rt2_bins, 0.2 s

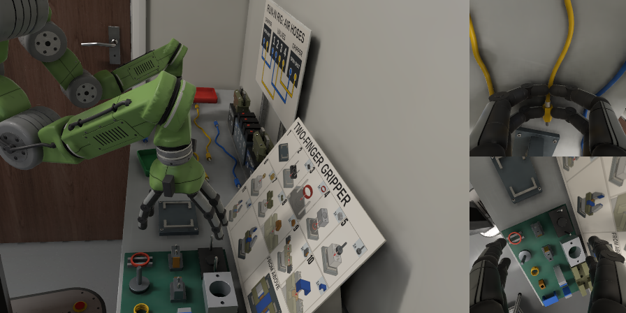R 357 -379 137, 15 4 -99, 85 -52 10, 126, tips 18 -74 147, 18 74 147, -18 74 147, -18 -74 147. L 490 315 -2, 0 0 -100, -100 -5 0, 0, tips 18 9 130, 18 -6 130, -18 -12 129, -18 12 128. Base. Camera 185 -992 642, 34 80 -49, 94 -34 10

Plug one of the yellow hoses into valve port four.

0 128 128 128 128 128 128 0 128 128 128 128 128 128 128 128 128 128 128 128 128 128 129 128 128 127 254 128 129 129 128 128 129 128 128 129 128 128 129 128 128 128
